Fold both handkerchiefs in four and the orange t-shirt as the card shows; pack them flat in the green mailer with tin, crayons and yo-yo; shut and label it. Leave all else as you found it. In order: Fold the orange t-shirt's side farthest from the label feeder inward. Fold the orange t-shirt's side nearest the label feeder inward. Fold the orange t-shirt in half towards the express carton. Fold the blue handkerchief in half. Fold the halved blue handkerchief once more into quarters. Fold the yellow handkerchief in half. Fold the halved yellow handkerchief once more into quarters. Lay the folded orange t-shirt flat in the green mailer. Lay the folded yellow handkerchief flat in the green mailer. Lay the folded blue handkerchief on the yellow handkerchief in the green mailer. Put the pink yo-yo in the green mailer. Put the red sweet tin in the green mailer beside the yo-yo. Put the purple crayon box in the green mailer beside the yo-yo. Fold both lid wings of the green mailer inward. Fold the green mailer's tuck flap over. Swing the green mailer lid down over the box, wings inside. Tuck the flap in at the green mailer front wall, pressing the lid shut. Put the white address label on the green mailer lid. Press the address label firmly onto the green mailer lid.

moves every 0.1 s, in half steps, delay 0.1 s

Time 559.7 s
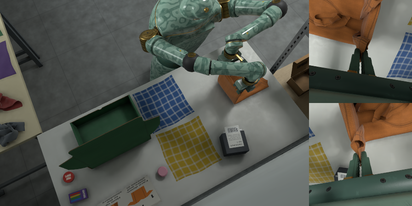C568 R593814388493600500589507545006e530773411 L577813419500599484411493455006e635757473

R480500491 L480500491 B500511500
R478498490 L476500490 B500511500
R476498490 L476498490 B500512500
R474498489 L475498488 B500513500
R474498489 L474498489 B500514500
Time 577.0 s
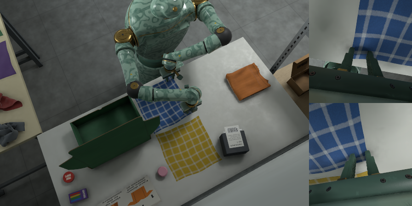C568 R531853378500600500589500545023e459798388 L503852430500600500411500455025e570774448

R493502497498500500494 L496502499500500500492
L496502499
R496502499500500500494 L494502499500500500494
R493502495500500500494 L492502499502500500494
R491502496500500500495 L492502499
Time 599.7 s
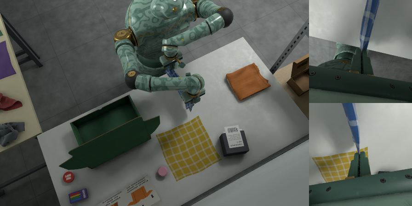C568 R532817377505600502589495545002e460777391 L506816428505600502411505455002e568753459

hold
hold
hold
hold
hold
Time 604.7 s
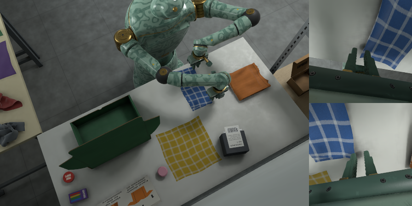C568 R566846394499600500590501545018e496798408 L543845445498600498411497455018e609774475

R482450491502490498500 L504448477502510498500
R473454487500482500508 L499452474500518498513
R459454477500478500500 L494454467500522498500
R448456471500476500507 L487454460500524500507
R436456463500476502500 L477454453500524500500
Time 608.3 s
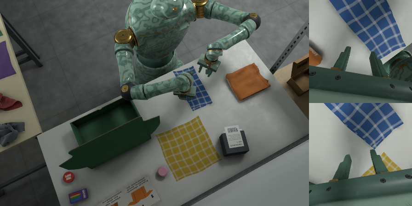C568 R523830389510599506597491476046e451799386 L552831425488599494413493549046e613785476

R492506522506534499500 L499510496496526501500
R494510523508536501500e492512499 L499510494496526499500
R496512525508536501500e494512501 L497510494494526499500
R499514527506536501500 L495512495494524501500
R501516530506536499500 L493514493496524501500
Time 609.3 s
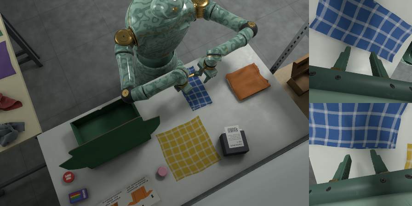C568 R524838404515599508559498419046e450811387 L549838421484598492447498585046e613797473

R516522542508536499500e518522507 L482516491494526499500
R514516532506528499500 L484512493496518501500
R507508515502514500500 L491506498498508500500
hold
hold
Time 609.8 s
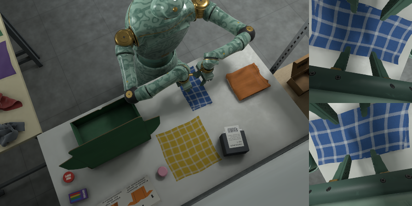C568 R527842411517598509538501408046e454816388 L546841419483598491461501592046e610801470

hold
hold
hold
R498500500
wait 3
Re495488497
Re488462492
Re482442489
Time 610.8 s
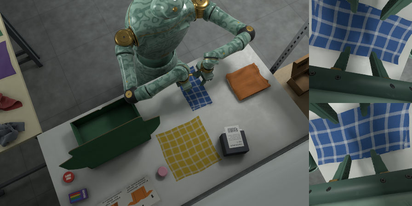C568 R527843411517598509539501408046e453815388 L546841419483598491461502592046e610802470

Re482434491
Re482432493
Re485428497
Re486426501
R498498500e491438504
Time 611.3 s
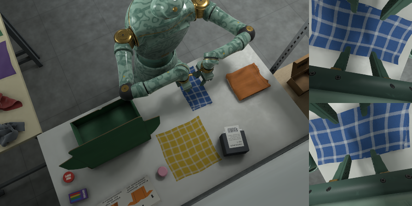C568 R527843411517598509538501408046e449798386 L546841419483598491461501592046e610802470

hold
hold
R500498500
hold
hold
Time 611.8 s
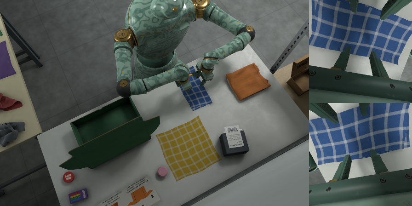C568 R527842411518598509538502408046e448790387 L546841419483598491461502592046e610802470

R500508500 L500508500
R498518502 L498518500
R498524502 L498524498
R498524502 L496524499e496526499
R498522500 L498524500
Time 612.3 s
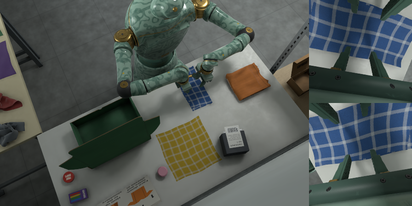C568 R526847411517598509538502408046e448792386 L546845418483598491461502592046e610804470

R498522500 L498524500
R498524502 L496524499
R498524502 L496522499
R498514502 L498514500
hold
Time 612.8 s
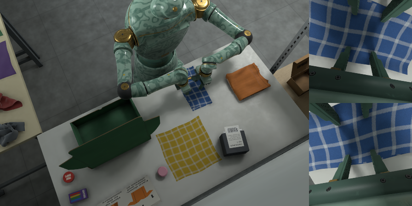C568 R526852411518598509538501408046e448796386 L545851418483598491461501592046e609810470

R500506500 L500506500
hold
hold
R500506500500500500494 L500506500500500500494
hold
hold
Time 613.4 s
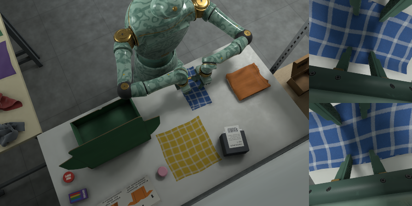C568 R526852411518598509538502408040e448796386 L545852418482598492461501592040e609810470

hold
R500506500500500502494 L500506500500500498495
hold
R498506500500500500494 L502504500498500500494
hold
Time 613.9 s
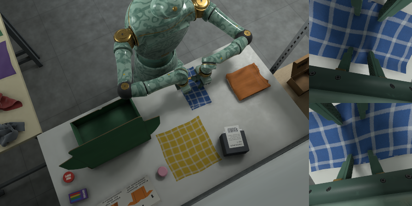C568 R526852411517598509538502408029e448796386 L545852418483598492461501592029e609810469

hold
hold
R500506500500500500495 L502506500500500498495
hold
hold
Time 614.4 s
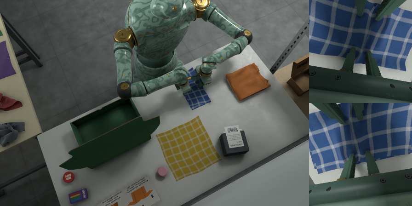C568 R526852411518598509539501408024e447796386 L545852418483598491461501592024e609810470

hold
R500506500500500502493 L500506498500500500494
hold
hold
L502504500
R500506500500500500494 L502504500498500500494
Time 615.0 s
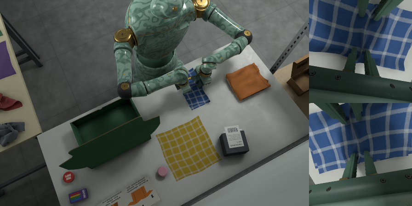C568 R526852411517598509539502408018e448796386 L545852418482598492461501592019e609810470

hold
hold
hold
R500506500500500500494 L500506500500500500494
R500506500500500500494 L500506500500500500494
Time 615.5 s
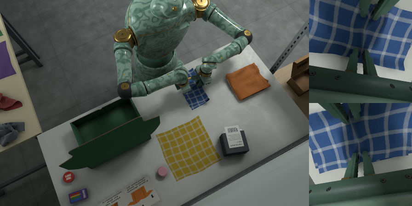C568 R526852411517598509539502408004e448796386 L545852418482598491461502592004e610810470

R498506500500500500495 L500504500500500500495
hold
hold
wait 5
R500506500500500502517 L500506500502500500517
hold
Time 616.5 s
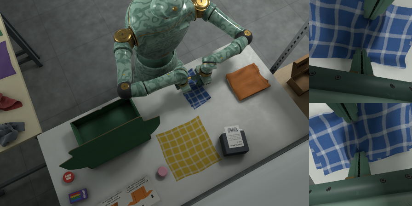C568 R526852411518598509539501408003e448796386 L545852418482598491461502592002e610810470

hold
hold
R498506500500500500506 L500504502500500500506
hold
R498506500500500500505 L500506500500500500505
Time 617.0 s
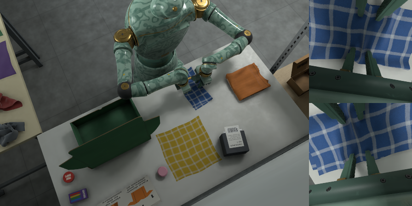C568 R526852411517598509539501408024e448796386 L545852418482598491461501592024e609810470

hold
R498506500500500500506 L500506502500500498506
hold
R498506502500500502506 L500506500500500500506
hold
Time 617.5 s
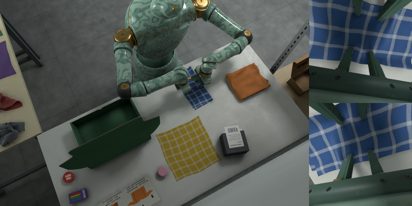C568 R526852411518598509539501408040e447796386 L545852418483598491461502592041e609810470

R500506502500500500506 L500506502500500500505
hold
R498504500 L500504500
R498500500 L500500500
R498492500 L500494502
R498484500 L502484502
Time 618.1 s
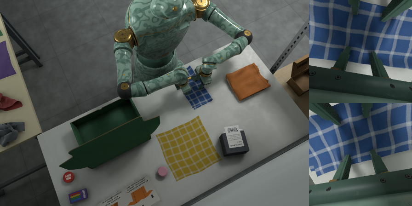C568 R526852411518598509539501408046e448796386 L545851418482598492461501592046e609810470

R500478502498500502508 L505476503
R503476504497500507500 L509472506500500498500
R507476505496500509515 L516468509502500498500
R513476506494500511500 L525462512502500498500
R518474507494500511509 L533456516501500496500
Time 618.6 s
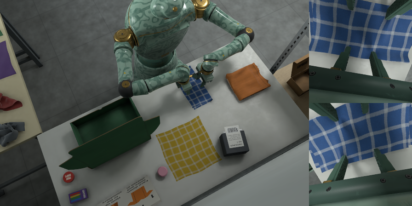C568 R527847411513599507539501408063e451791387 L547845419483598492461501592046e611805471

R522472510494502511500 L542450521
R526470511494502511508 L549446524502500498500
R531470513494500511500 L556440526504500497500
R527474513496500509500 L549446524
R514484508 L527470513
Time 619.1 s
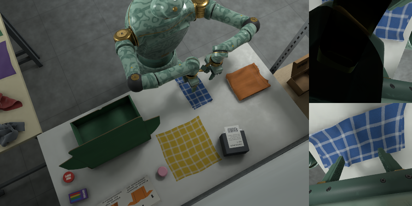C568 R533839414502600501538500408080e464782391 L560831425486599493461501592046e617794480

hold
R498500500500500500500
hold
R500504502
R500520502500498500500
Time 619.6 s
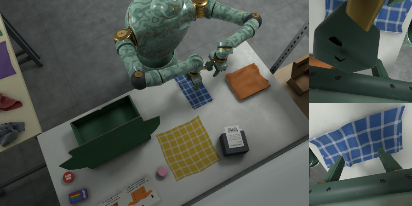C568 R535837415500600500538500408080e467780392 L563828426487599494461501592046e618791482

R500532502500496500500
R501534504500496500500
R501536504500498500497
R501536504500498500500
R501534504500496500500
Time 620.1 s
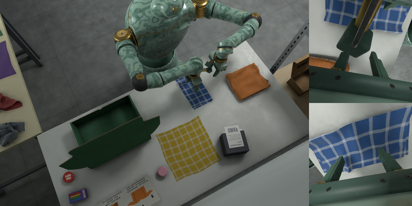C568 R536845415500600501540501408076e468785392 L563828426487599494461501592046e618791482

R501534504
R501528504500498500500
R498514502
R498504502500500498497
hold
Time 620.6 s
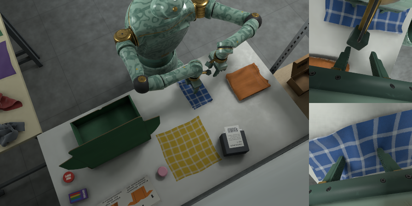C568 R536853416500600501542501409077e469790391 L563828426487599494461501592046e618791482

hold
R500502500498500500500
hold
hold
R500502500500500500496
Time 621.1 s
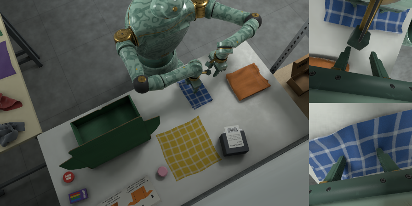C568 R536853416500600501542501409074e469790391 L563828426487599494461501592046e618791482

hold
hold
R500502498498500498493
hold
hold
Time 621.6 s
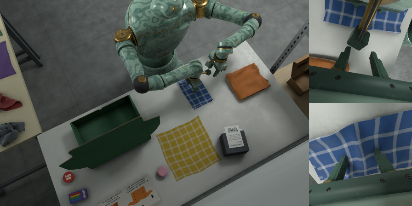C568 R536853416500600501543501410063e469790391 L563828426487599494461501592046e618791482

R500502500498500500494
hold
hold
R498502498500500498494
hold
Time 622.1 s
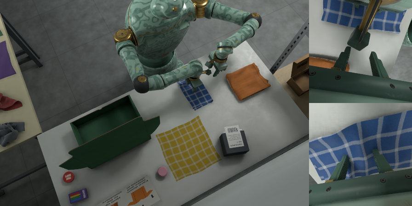C568 R536853416500600501543501410057e469789391 L563828426487599494461501592046e618791482

hold
R500502500498502500493
hold
hold
R500502500500500500493
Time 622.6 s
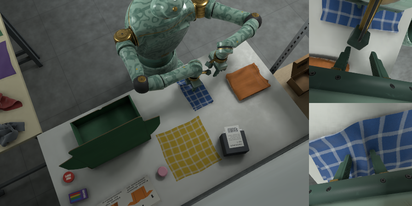C568 R536853416500600501542501409044e469790391 L563828426487599494461501592046e618791482

hold
hold
R500502500498500498494
hold
R500502500500500500500
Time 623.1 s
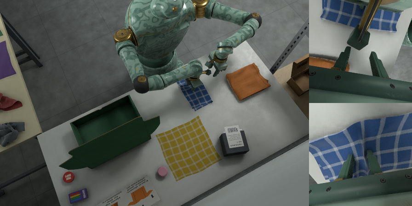C568 R536853416500600501542500409031e469790391 L563828426487599494461501592046e618791482

R500502500500500500493
hold
hold
R498502498500500500494
hold
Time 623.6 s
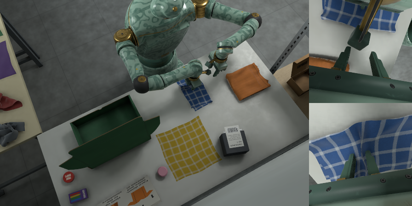C568 R536853416500600501543500410024e469790391 L563828426487599494461501592046e618791482

R500502500
R500502500500500500493
hold
hold
R498502500500500500494
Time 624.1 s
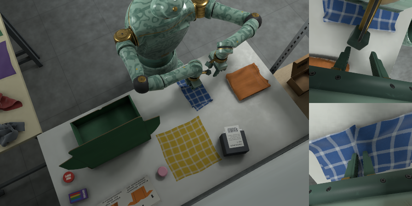C568 R536853416500600501543501410012e469790391 L563828426487599494461501592046e618791482

R498502500500502500494
hold
hold
hold
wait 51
R498506500500500500509
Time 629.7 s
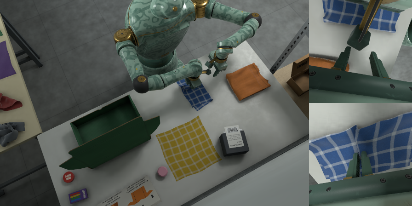C568 R536852416501600501542500409007e468789391 L563828426487599494461501592046e618791482

R498504500500500500511
R498502502
R497500505
R495500507
R496500509
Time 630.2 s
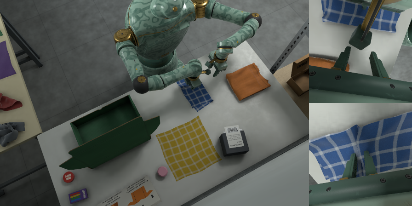C568 R535853417501600501542500409018e468790391 L563828426487599494461501592046e618791482

R494500511
R492500514
R493500516
R491500518
R489500520
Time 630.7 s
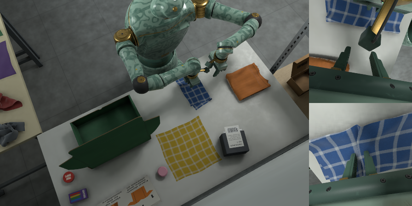C568 R534853420501600501542500409018e468790391 L563828426487599494461501592046e618791482

R488500523
R487500527
R485500529
R485500529
R485502531
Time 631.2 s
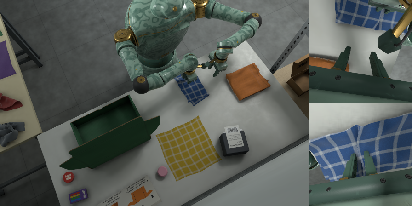C568 R530853427501600500542500409018e468790391 L563828426487599494461501592046e618791482

R484502535
R484502533
R489502520
hold
R498502502
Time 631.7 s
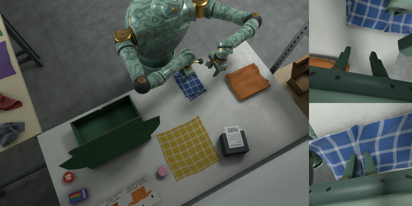C568 R527853433501600500542500409018e469791391 L563828426487599494461501592046e618791482

hold
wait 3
R500488500e500484502
R500472500
R500464500
R498460500500500500511
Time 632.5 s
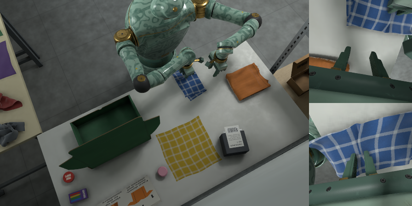C568 R527849434501600500542500409018e469788391 L563828426487599494461501592046e618791482

R497456496500496500500
R496454491500490500510
R494450481500488500500
R491446473500490502511
R490444465500490502500
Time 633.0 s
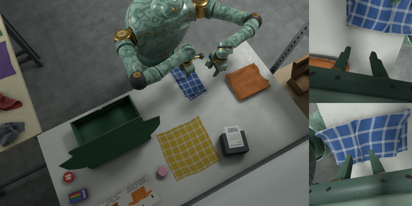C568 R526836430501600501548500413049e465780392 L563828426487599494461501592046e618791482

R486440458498490500510
R485436450498490500500
R485438452500490500500
R490462469
R496488491
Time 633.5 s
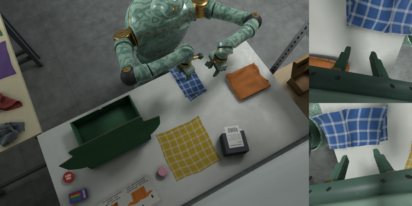C568 R523820418501600501556500417059e456770393 L563828426487599494461501592046e618791482

hold
hold
hold
hold
B497500500
B487500500
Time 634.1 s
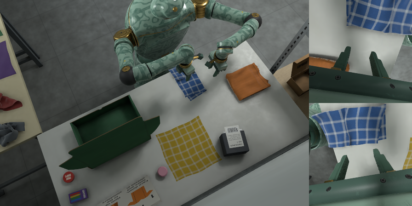C568 R522820418500600501556500417059e455769393 L563828426487599494461501592046e618791482

B473500499
B460501499
B450501499
B443501499
B440501499
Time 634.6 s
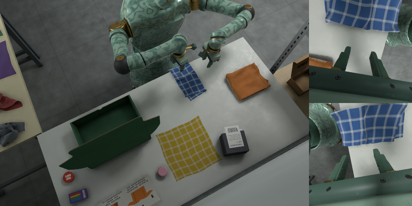C568 R514820435500600501556500417059e447769408 L554828444487599494461501592046e611791497

B441501499
B445501499
B452501499
B463500499
B476500500
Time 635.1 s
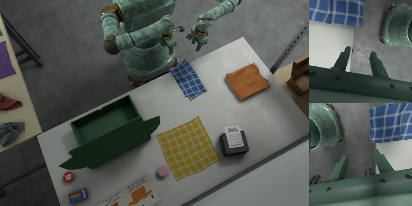C568 R500820462501600500556500417059e433770436 L541828470487599494462501592046e597791524

B489500500
hold
hold
hold
hold
